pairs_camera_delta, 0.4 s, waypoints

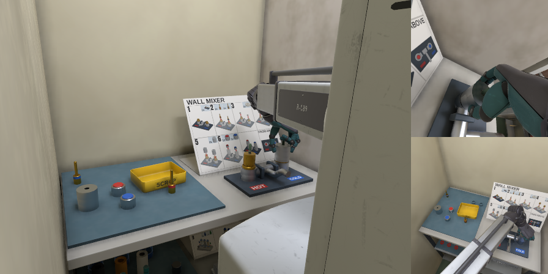R 285 43 1054, -3 96 28, 98 -3 20, 48, tips 15 16 122, 24 78 123, 6 80 123, -8 29 69, -16 30 59. Base. Camera 433, 2 -96 -28

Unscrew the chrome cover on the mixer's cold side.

position x=-2 y=-1 z=-2 rotation rx=+1.1 ry=-46.6 rz=-13.7 grip=-15 thumb thumb_x=+1 thumb_y=+14 thumb_z=-3 index index_x=-1 index_y=-8 index_z=-1 middle middle_x=+0 middle_y=-7 middle_z=-1 ring ring_x=+0 ring_y=+0 ring_z=-4 little little_x=+0 little_y=+1 little_z=-2 | base forward=+0 left=+0 turn_left=+0.0
